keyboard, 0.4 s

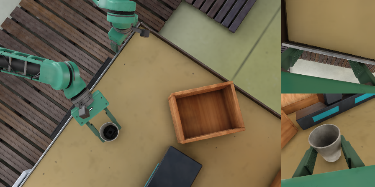R -81 983 13, 58 37 -73, -78 -1 -63, 54. L -46 1092 375, 0 100 0, -57 0 -82, 104. Camera 2065, 1 99 15, 100 -1 0

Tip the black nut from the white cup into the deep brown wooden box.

R> d46 r69 w3 k7 q5 j6 x8
